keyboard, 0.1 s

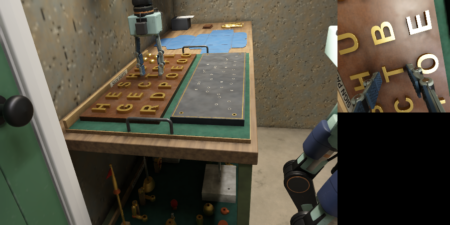R -89 294 916, 0 100 0, 97 0 -26, 55. Base. Camera 1202, -4 46 89, 100 9 0

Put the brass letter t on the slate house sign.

> f3
